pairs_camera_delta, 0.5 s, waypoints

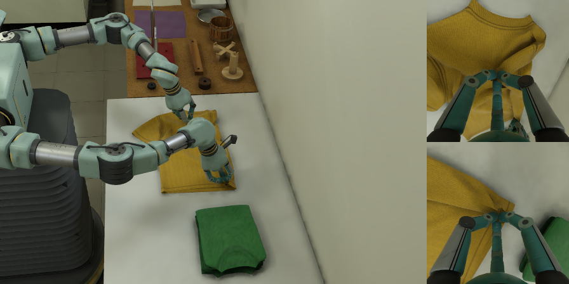R 32 118 1521, 30 63 71, 14 71 -69, 2, tips 0 -9 146, 7 5 146, -8 2 146. L -93 -86 1689, 29 63 72, 75 -62 24, 1, tips 0 7 147, 7 -5 148, -8 -6 146. Base. Camera 1995, 6 -70 -71

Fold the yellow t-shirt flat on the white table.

R: position x=-6 y=+5 z=+3 rotation rx=-0.1 ry=-0.8 rz=+0.7 grip=+46 thumb thumb_x=+0 thumb_y=+33 thumb_z=-25 index index_x=-38 index_y=-23 index_z=-41 middle middle_x=+40 middle_y=-20 middle_z=-42 | L: position x=-11 y=+12 z=+6 rotation rx=-0.5 ry=-0.6 rz=+0.6 grip=+51 thumb thumb_x=+0 thumb_y=-35 thumb_z=-28 index index_x=-42 index_y=+26 index_z=-46 middle middle_x=+38 middle_y=+23 middle_z=-40 | base forward=+0 left=+0 turn_left=+0.0
